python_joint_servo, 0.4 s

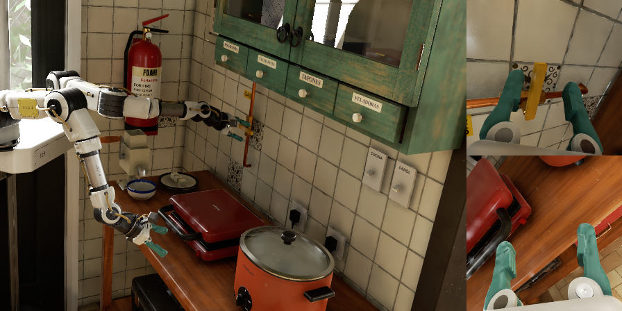R joints 13 67 -1 90 -64 -44 -132, 604 -186 130, 69 48 -54, 35 -88 -32, 72. L joints -33 88 -82 81 -63 -19 -122, 683 380 325, 72 56 -40, -31 -25 -92, 45. Torso joints 785. Camera 1091 -1546 959, -21 91 -35, 96 26 11
right.servo_j([0.230, 1.164, -0.011, 1.564, -1.124, -0.772, -2.298])
right.gripper.move(0.072)
left.servo_j([-0.568, 1.532, -1.439, 1.413, -1.107, -0.333, -2.138])
left.gripper.move(0.045)
torso.move(0.785)

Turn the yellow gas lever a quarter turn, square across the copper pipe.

right.servo_j([0.230, 1.166, -0.011, 1.562, -1.124, -0.771, -2.296])
left.servo_j([-0.831, 1.415, -1.470, 1.742, -1.165, -0.447, -2.175])
left.gripper.move(0.072)
